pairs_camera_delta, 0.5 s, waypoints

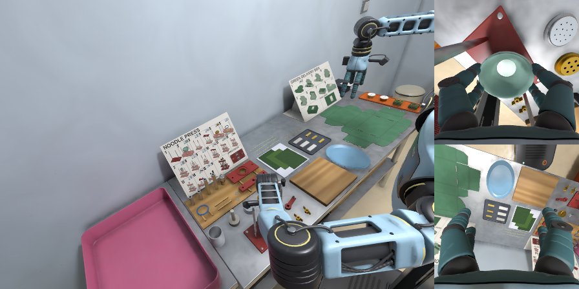R 560 -236 847, 17 78 60, -63 56 -53, 112, tips 19 -66 131, 19 66 131, -19 66 131, -19 -66 131. L 205 300 813, 18 77 61, 2 -62 78, 75, tips 19 45 131, 19 -46 131, -19 -46 131, -19 45 131. Base. Camera 832, -17 -78 -61

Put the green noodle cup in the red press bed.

R: position x=+0 y=+0 z=+0 | L: position x=+1 y=+3 z=+2 rotation rx=+0.1 ry=-0.1 rz=+0.1 grip=-15 thumb thumb_x=+0 thumb_y=-16 thumb_z=-1 index index_x=+1 index_y=+27 index_z=-2 middle middle_x=+1 middle_y=+27 middle_z=-2 ring ring_x=+1 ring_y=-27 ring_z=-3 | base forward=+0 left=+0 turn_left=+0.0
